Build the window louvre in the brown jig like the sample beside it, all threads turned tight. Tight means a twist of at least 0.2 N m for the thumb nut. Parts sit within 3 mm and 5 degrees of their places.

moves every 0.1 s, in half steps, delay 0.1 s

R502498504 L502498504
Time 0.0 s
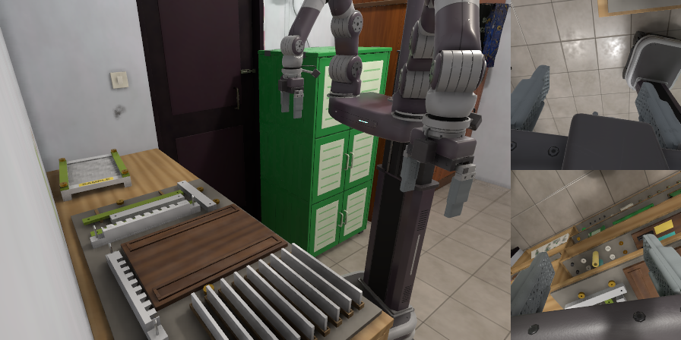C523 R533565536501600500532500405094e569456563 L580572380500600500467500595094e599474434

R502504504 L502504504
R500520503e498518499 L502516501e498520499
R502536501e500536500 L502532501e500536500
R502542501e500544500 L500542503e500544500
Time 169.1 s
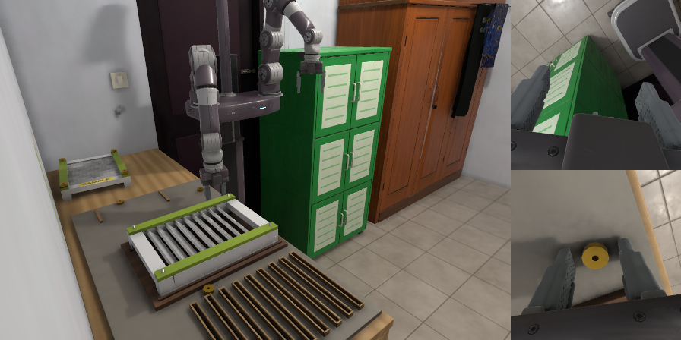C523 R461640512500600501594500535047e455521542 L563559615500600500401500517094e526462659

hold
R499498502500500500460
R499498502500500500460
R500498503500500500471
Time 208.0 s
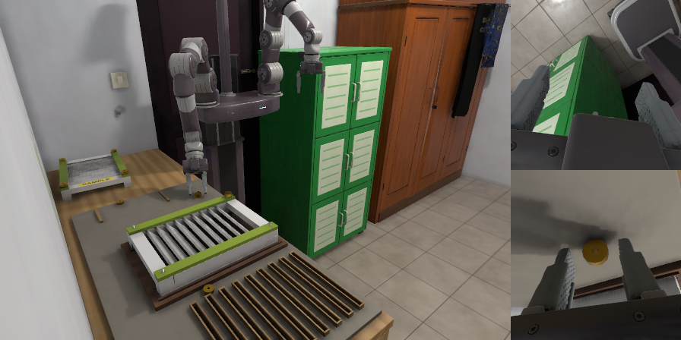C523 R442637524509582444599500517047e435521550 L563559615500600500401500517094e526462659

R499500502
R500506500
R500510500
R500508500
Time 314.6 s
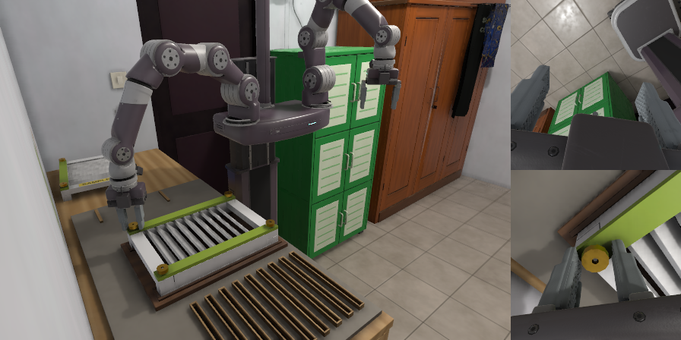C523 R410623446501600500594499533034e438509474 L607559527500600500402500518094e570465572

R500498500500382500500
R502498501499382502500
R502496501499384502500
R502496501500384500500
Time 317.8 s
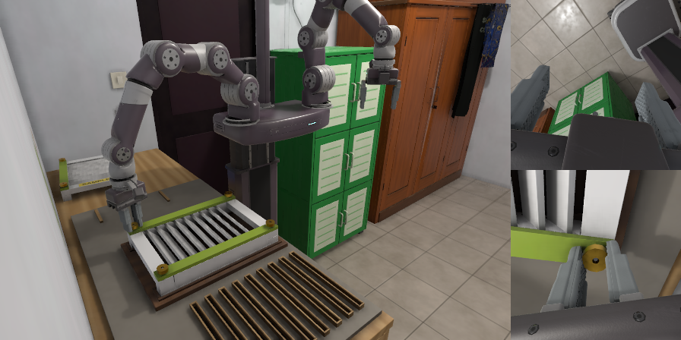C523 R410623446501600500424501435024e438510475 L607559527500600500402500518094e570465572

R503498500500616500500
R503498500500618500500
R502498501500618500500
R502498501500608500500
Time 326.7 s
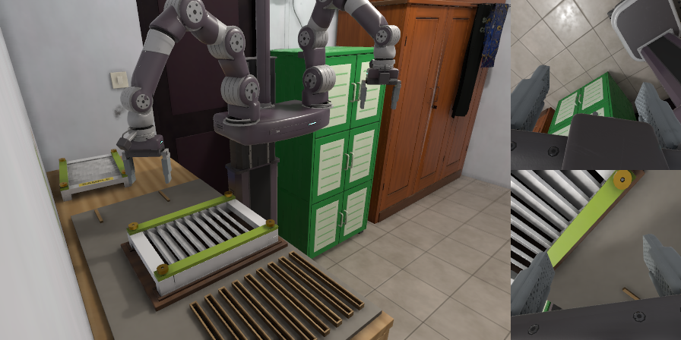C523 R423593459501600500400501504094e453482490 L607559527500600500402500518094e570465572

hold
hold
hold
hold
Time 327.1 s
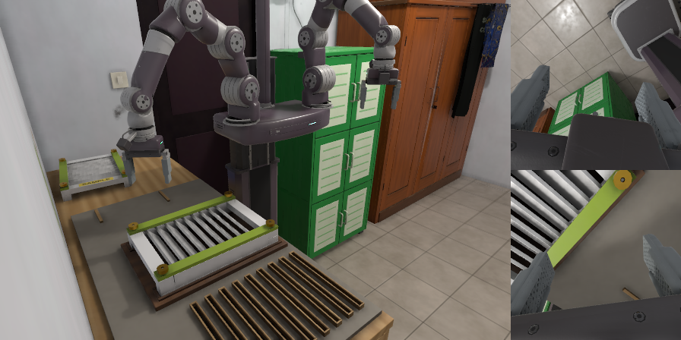C523 R423593459501600500400501504094e453482490 L607559527500600500402500518094e570465572

hold
hold
hold
hold
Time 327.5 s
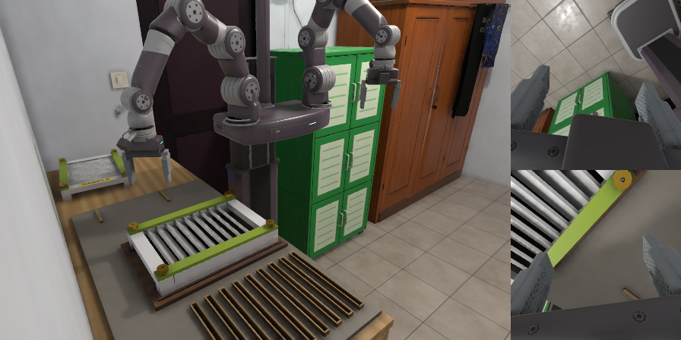C523 R423593459501600500400501504094e453482490 L607559527500600500402500518094e570465572

hold
hold
hold
hold
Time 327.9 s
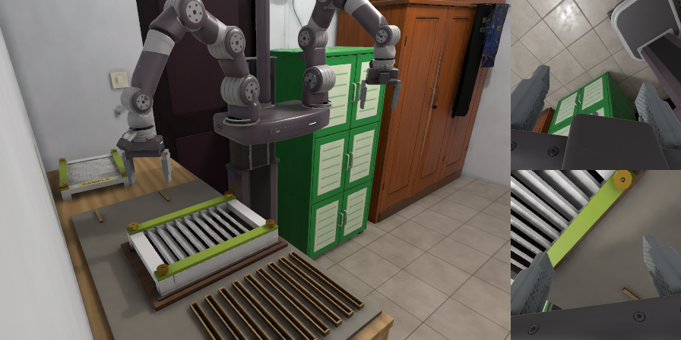C523 R423593459501600500400501504094e453482490 L607559527500600500402500518094e570465572

done
